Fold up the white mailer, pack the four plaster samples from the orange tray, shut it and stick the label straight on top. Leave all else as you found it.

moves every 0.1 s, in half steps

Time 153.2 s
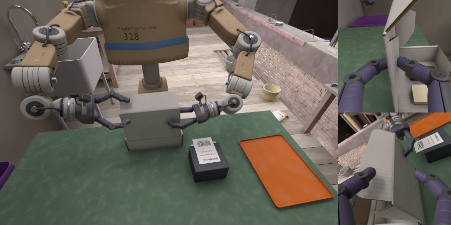C541 R464591360588536530508551415056t500463646i500536646e401547399 L497612368403520488488501599002t500509642i500491642e577569430

R523500507
hold
hold
hold
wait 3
R496498505
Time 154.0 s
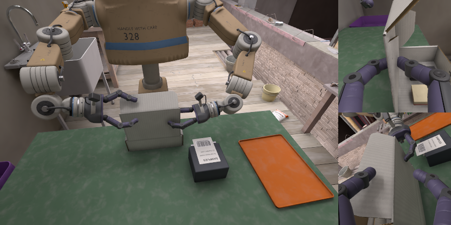C541 R467591360588536530508551414056t500463646i500536646e402547399 L497612368403520488488501599002t500509642i500491642e577569430

hold
R497498503
hold
R497504510498500499500 L494520506501500496500
R494516525494502500500 L493510510497500495500
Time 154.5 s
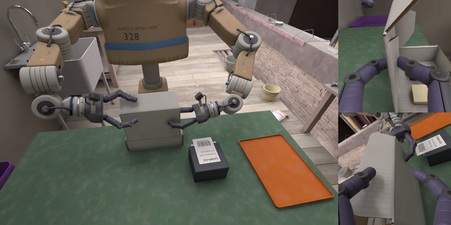C541 R467591361588536530508551414056t500463646i500536646e402547399 L497612368403520488488502599002t500509642i500491642e577569430

R493520538490502499500e472522502 L492508512493498496500
R494518548488498498500e459540504 L493508517489498496500
R495516551486494498500e431564514 L493508517484498497500
R491510543482496499500e418582527 L495508517482500497500
R488512540473500498500e421590541 L494510519478500495500e508500507
